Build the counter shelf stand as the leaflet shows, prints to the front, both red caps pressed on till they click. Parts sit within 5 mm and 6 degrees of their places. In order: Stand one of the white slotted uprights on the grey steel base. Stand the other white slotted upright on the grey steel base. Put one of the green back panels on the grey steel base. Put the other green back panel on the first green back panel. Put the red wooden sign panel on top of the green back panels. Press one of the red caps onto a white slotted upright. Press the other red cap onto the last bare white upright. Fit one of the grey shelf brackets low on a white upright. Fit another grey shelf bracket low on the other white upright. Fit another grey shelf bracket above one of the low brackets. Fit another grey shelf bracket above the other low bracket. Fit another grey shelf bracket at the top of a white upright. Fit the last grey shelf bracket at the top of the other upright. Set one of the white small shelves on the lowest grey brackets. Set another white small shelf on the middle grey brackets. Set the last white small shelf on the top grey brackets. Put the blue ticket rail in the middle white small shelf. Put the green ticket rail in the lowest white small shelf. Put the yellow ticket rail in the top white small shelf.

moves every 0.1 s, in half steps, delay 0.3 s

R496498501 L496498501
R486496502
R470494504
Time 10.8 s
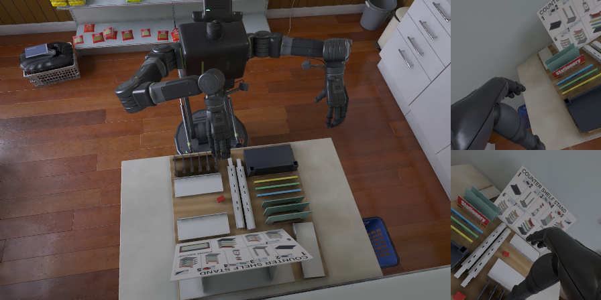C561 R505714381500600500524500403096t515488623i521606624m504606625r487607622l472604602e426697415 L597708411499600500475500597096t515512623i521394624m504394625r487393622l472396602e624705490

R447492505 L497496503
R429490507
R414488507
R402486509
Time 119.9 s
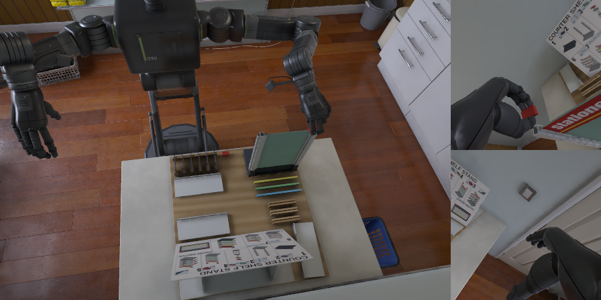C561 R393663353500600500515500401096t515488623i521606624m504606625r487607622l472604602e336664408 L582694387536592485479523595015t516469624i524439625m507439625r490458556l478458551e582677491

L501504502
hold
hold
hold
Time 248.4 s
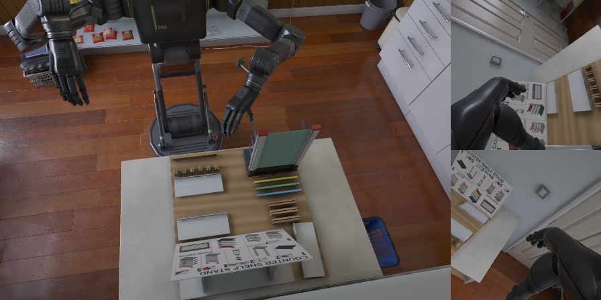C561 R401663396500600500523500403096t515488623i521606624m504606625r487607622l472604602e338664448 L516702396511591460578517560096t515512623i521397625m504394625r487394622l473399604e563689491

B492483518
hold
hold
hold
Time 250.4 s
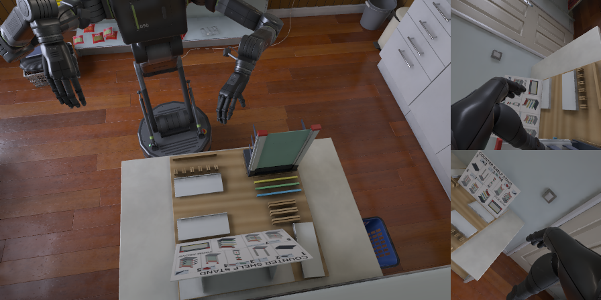C561 R397668396500600500532500405096t515488623i521606624m504606625r487607622l472604602e332669441 L513706406516591461572516567096t515512623i521396625m504394625r487394622l473398604e551696505

R501550502e499550496 L500550500e500558494
R500548500e500550494 L501548502e500556494
R501544502e502548493 L499546503e500554494
R501540502e502544493 L501542502e502550493
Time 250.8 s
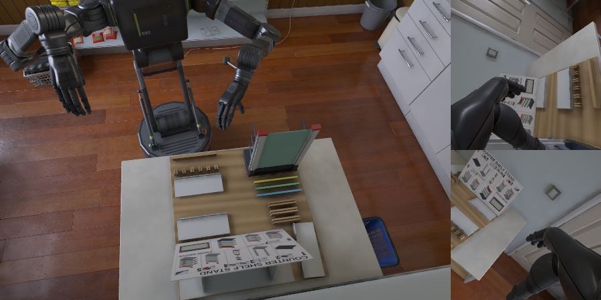C561 R398678396500600500532500405096t515488623i521606624m504606625r487607622l472604602e332679440 L513717406516591461572516567096t515512623i521396625m504394625r487394622l473398604e550708504

R501540502e502544493 L501540502500500500500e501550491
R499542503e501546491 L501540502e504550492
R499542503502500499500e503548491 L499544503e503552491
R500546500e503550489 L501546502e504556492
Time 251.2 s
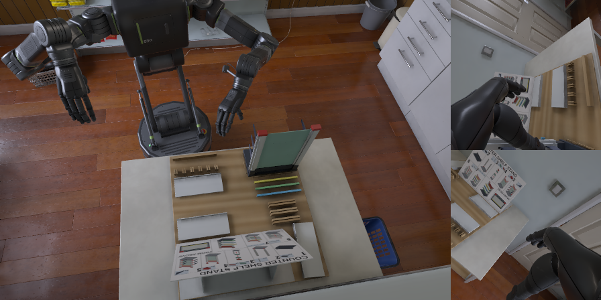C561 R398688396500600500532500405096t515488623i521606624m504606625r487607622l472604602e332689439 L513726406516591461572516567096t515512623i521396625m504394625r487394622l473398604e551719503

R500544500e503550489 L501544502e503554491
R501540502e503546489 L501542502503500501500e503552491
R501538502e503544489 L501538502e505550490
R501542502e502548487 L501544502e505554490
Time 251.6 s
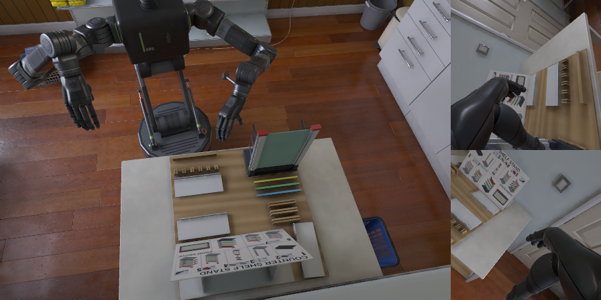C561 R398697395500600501532501405096t515488623i521606624m504606625r487607622l472604602e332699437 L513736406516591462572516567096t515512623i521396625m504394625r487394622l473398603e552730502

R501548502e502552487 L501548502e506556492
R501544502e502550487 L498542501e506554492
R501540502e504546486 L500538500e507550489
R499540503e503548484 L501540502e507552489
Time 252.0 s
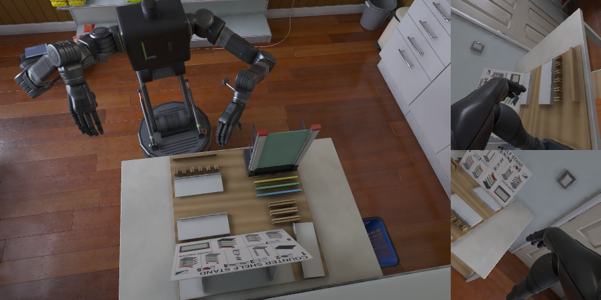C561 R398706395500600501532501405096t515488623i521606624m504606625r487607622l472604602e332709435 L513745406515591463572516567096t515512623i521396625m504394625r487394622l473398603e553741500

R499542503501500502500e503550484 L501544504e507556489
R501542502e505550484 L501542502e507556489
R501540502e505548484 L501540502e508552487
R501540502e504550482 L501540502e508554487
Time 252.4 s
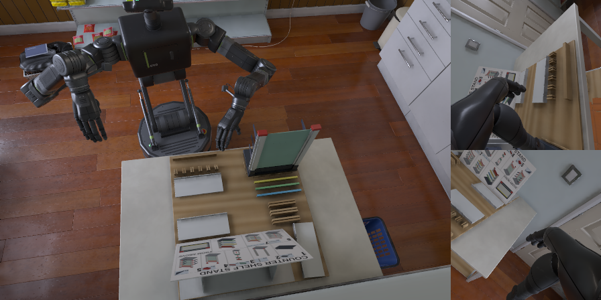C561 R398714395500600501532501405096t515488623i521606624m504606625r487607622l472604602e333716433 L513753406515591463572516567096t515512623i521396625m504394625r487394622l473397603e554748499

R499542503e503552482 L499544503e508558487
R499542504e504552482 L499542503e508558485
R499540504e503552482 L499540503e510558484
R499538504e503546482 L499534503e509556482
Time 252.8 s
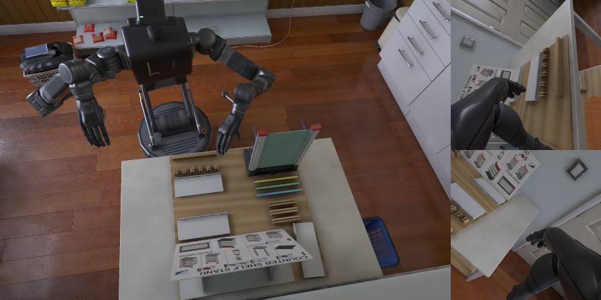C561 R398724395500600501532501405096t515488623i521606624m504606625r487607622l472604602e334728429 L513762406515591462572516567096t515512623i521396625m504394625r487394622l473397603e556762496

R499530504499500498500e501538485 L499530503e508552480
R500522506e502532487 L499522504497500499500e508548479
R498512507498500501500e501520491 L499512504e505534484
R498502507498500501500 L499500504e501516491
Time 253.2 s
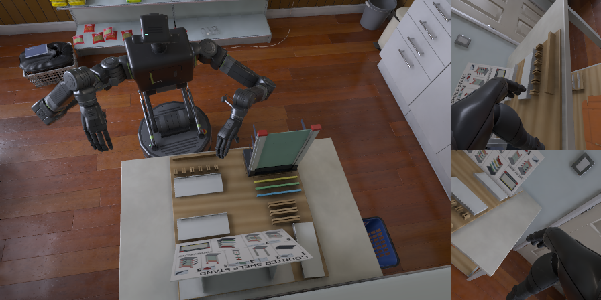C561 R398732396500600501532501405096t515488623i521606624m504606625r487607622l472604602e334738425 L513770406515591462572516567096t515512623i521396625m504394625r487394622l473397603e558773492

hold
hold
hold
hold
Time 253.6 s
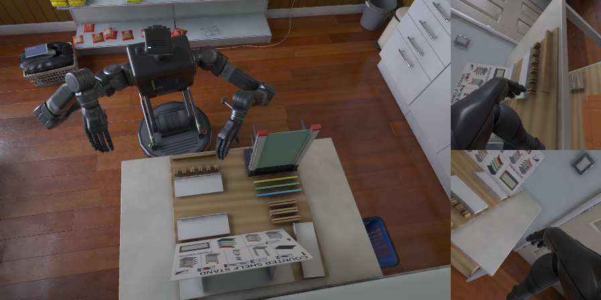C561 R397733397500600499532499405096t515488623i521606624m504606625r487607622l472604602e334740424 L513771407516591461572516567096t515512623i521396625m504394625r487394622l472397603e558777490

hold
hold
L498492507503502503500t500491502i500503501m500504500r500503500l500503502
L497486509508504506500t500485502i500509501m500509500r500508500l500507504
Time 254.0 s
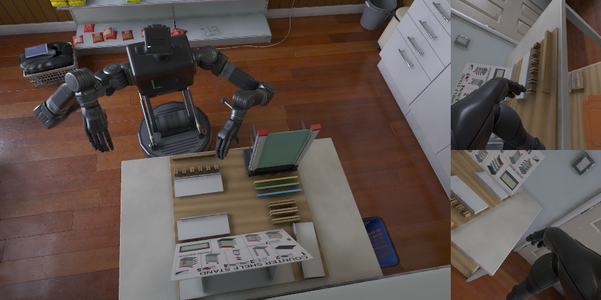C561 R397734396500600500532500405096t515488623i521606624m504606625r487607622l472604602e334740425 L513772406516591461572516567096t515512623i521396625m504394625r487394622l472397603e558778490

L494476513513506508500t500483501i500511500m500513500r500511500l500510505
L491470511519508513500t500488500m500512500r500511500l500510504
L485464513526506515500t500489500i500503498m500512500r500511500l500510503
L478458511531504517500t500487500i500506499m500512500r500511500l500511501
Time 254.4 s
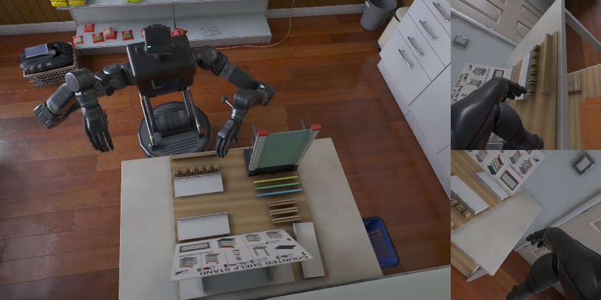C561 R397733396500600500532500405096t515488623i521606624m504606625r487607622l472604602e334740424 L512769408512593466573515566080t515499625i521405627m504403625r488401622l472404606e558776489

L471458507531498517500t500485500i500512500m500512500r500511500l500513500
L467460502533492517500t500488500i500512500m500512500r500511500l500511500
L462464494530482515500t500491500i500512500m500512500r500512500l500511500
L460470486529476511500t500491500i500512500m500512500r500512500l500512500
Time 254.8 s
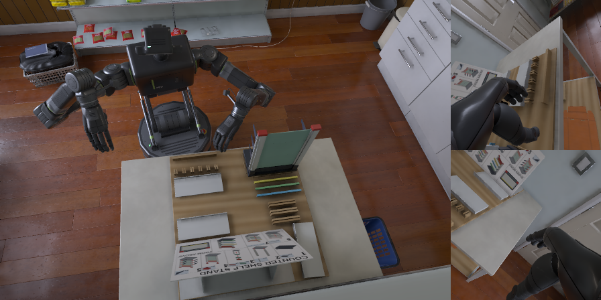C561 R397734396500600500532500405096t515488623i521606624m504606625r487607622l472604602e334740424 L507762410500599484573511567052t515483624i521415625m504418625r488416622l473419609e555769480

L458478482526472508500t500492500i500512500m500512500r500513500l500505500
L459482478521468506500t500497500i500512500m500505500r500506500l500505500
L460486475518466503500t500497500i500506500m500504500r500506500
L460490473515464501500t501498499i500501499
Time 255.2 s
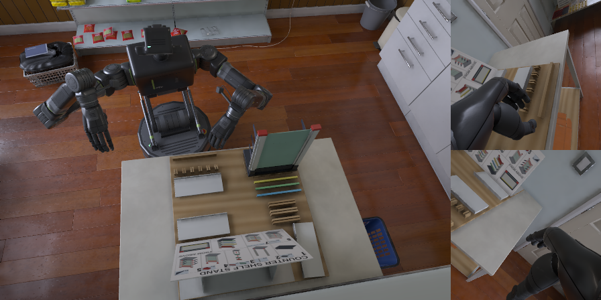C561 R397734396500600500532500405096t515488623i521606624m504606625r487607622l472604602e334740424 L499756409492600505562501578025t515472625i521430626m504433625r488431622l472433609e549762471

L461492471515464499500t501488496i500504498m500504499
L462496466510462499500t500497499i500503500m500501500
L463500464506462498500t501492498i500506499m500502499
L465506463503462495500t501487496i499508498m500503499
